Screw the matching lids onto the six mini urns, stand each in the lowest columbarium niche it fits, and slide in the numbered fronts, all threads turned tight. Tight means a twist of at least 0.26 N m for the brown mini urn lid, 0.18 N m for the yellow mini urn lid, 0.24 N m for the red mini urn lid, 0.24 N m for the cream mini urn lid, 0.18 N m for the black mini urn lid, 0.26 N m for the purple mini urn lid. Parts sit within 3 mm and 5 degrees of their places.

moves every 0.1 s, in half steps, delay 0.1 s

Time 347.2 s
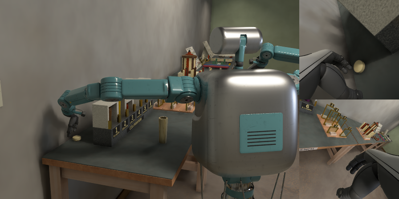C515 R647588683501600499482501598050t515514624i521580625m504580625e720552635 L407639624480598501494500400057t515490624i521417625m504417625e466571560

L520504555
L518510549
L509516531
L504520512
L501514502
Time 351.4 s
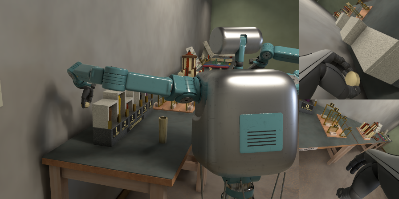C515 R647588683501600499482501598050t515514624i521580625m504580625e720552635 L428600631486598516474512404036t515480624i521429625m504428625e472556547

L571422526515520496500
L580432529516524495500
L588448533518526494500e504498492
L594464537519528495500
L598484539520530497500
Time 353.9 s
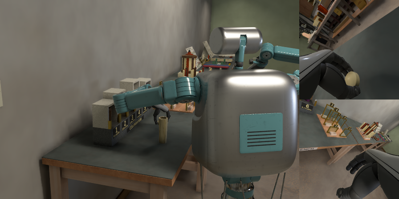C515 R647588683501600499482501598050t515514624i521580625m504580625e720552635 L522646682494598518405500469036t514480624i521429625m504428625e475595602

hold
hold
hold
L500510500
L500520500499500498500
L500520500
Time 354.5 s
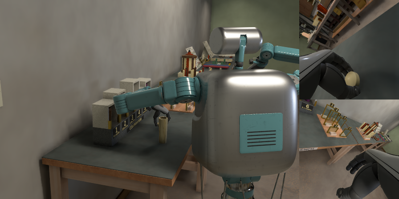C515 R647588683501600499482501598050t515514624i521580625m504580625e720552635 L522649682494598519405500469036t514480624i521429625m504428625e476596602

L498516501
Lt502484497m500506498
hold
L500500500
hold
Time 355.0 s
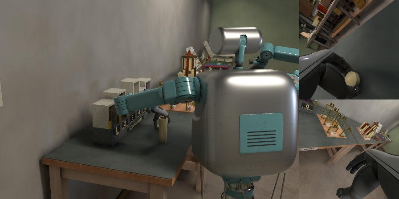C515 R647588683501600499482501598050t515514624i521580625m504580625e720552635 L521651682495598518405501469036t515480624i521429625m504428625e476597602

hold
Lt501492499i500505499m500503499
Lt499500500i500501500m500501500
Lt500501500i500499500m500499500
L500498500t500501500i500498500m500498500
L500488500t500501500i500497500m500497500e496488501
L500472500t500502500i500497500m500497500
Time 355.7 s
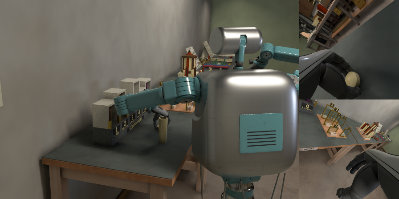C515 R647588683501600499482501598050t515514624i521580625m504580625e720552635 L521651682495598518405501469041t514482624i521427626m504426625e476596602

L500452497t500508500i500491500m500492500
L503444490499500498500i500490500m500491500
L505458474t501506500
L507480457
L507496457
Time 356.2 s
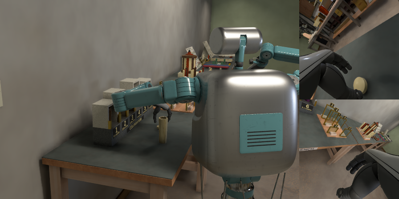C515 R647588683501600499482501598050t515514624i521580625m504580625e720552635 L523640677495598518405501469059t515490625i521416626m504416625e473592598

L506500465
L504500482
L501500494
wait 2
B500500502
B500500508
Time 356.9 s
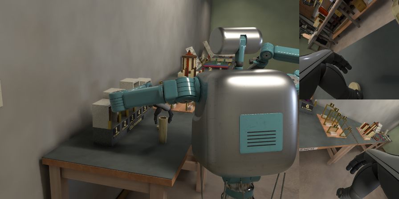C515 R647588683501600499482501598050t515514624i521580625m504580625e720552635 L523640672495598518405501469059t515490625i521416626m504416625e471591594

B500499517
B500499527
B499499536
B499500544
B499500551
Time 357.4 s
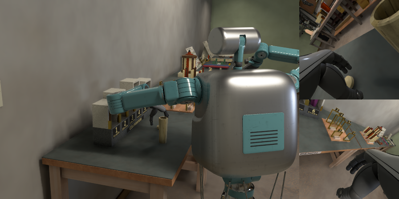C515 R636588686501600499473501596050t515514624i521580625m504580625e711552648 L514640664494598517408501460059t515490625i521416626m504416625e469591579

B499499558
B499498564
B499498569
B499499573
B499499576
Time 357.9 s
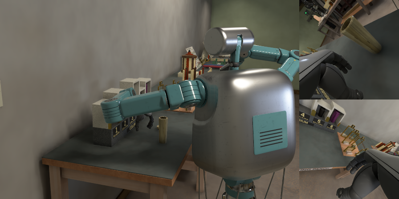C515 R606588690501600499451501587050t515514624i521580625m504580625e687552671 L493640639490598515421501439059t515490625i521416626m504416625e470591544

B499499579
B499499580
B499498579
B499498578
B499499576
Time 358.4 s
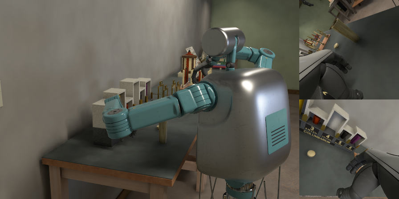C515 R568588684502600500427501568050t515514624i521580625m504580625e651552691 L475640601486598512443501418059t515490625i521416626m504416625e482591504

B499499573
B499499569
B499499564
B499499557
B499499550
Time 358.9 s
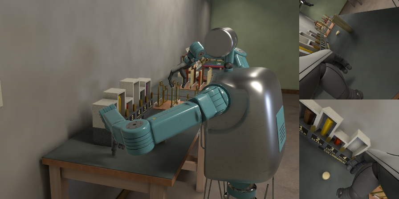C515 R538588669502600500411501546050t515514624i521580625m504580625e617552698 L471640565483598508466501406059t515490625i521416626m504416625e502591474

B499499543
B500499535
B500500527
B500500518
B500500508
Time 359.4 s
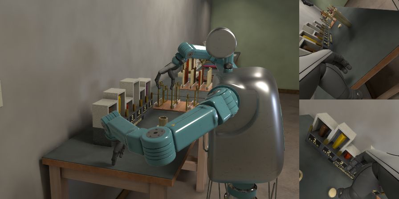C515 R524588659501600500406501533050t515514624i521580625m504580625e601552698 L472640546482598505480501402059t515490625i521416626m504416625e514591462

hold
hold
hold
hold
R500504503500494500500t501496500i500504500m500504500 L504498505502498496500t500503500i500497500m500497500
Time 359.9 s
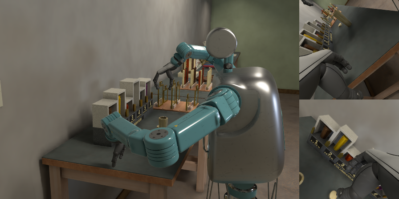C515 R523588658501600500406501533050t515514624i521580625m504580625e601552698 L472640545482598505480501402059t515490625i521416626m504416625e514591462

R499510506500488500500t501495500i500505500m500505500 L508496514504494492500t500504500m500496500
R500520510500478500500 L515494526506488488500i500497500
R500528513500470500500 L521492537509484483500
R499534516500464500500 L526490543513480477500
R499534516500460500500 L528490547515478476500
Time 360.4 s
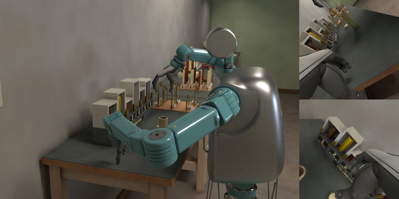C515 R523594661501600501401501512060t515510624i521584625m504585625e606558700 L477639553494599511493510401067t515494625i521412626m504412625e513593464

R499534516498460501500 L528490547515478476500
R499534516498460501500 L526488548513478475500
R499536516500460500500 L526488548513476475500
R498536517500460500500 L529490548513476475500
R498534517500460500500 L530492545515478476500
